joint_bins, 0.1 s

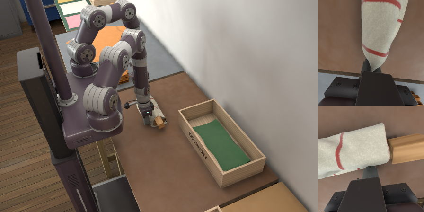R joints -46 57 23 103 4 -3 44, 285 42 813, 1 0 -100, -3 -100 0, 2. L joints 17 36 48 95 -31 0 -77, 342 275 845, 1 0 -100, -100 2 -1, 9. Torso joints 806. Base. Camera -11 -1060 1923, 24 71 -66, 93 -37 -6

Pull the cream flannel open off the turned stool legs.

128 128 128 128 127 129 130 1 128 128 128 128 128 128 128 18 128 128 128 128
